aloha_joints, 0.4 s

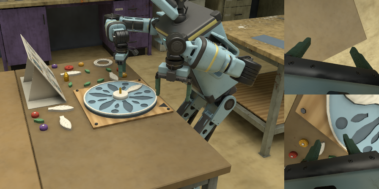R joints 121 38 -89 124 93 -91 122, 398 -128 86, 0 0 -100, 58 82 0, 62. L joints 156 78 -103 98 -79 112 -115, 422 496 243, 0 0 -100, -69 72 0, 110. Torso joints 385. Base. Camera 1000 1500 835, -36 -81 -46, -92 40 1
[2.724, 1.364, -1.798, 1.717, -1.375, 1.961, -2.003, 1.00, 2.114, 0.660, -1.559, 2.165, 1.625, -1.587, 2.121, 0.56, 0.385, 0.000, 0.000, 0.000]

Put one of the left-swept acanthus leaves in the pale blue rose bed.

[2.724, 1.364, -1.798, 1.717, -1.376, 1.961, -2.003, 1.00, 2.101, 0.893, -1.556, 2.193, 1.606, -1.597, 2.509, 0.56, 0.385, 0.000, 0.000, 0.000]
